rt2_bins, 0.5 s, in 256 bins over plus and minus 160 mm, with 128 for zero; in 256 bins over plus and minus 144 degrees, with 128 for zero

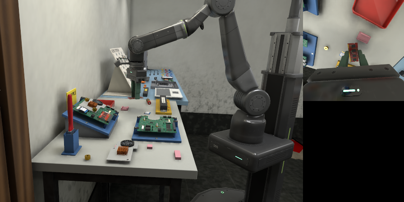R 475 -300 73, 0 -1 -100, -8 -100 1, 29. Camera 988 629 309, -53 -82 -24, -85 53 4

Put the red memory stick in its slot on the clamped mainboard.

0 141 230 129 128 128 150 199
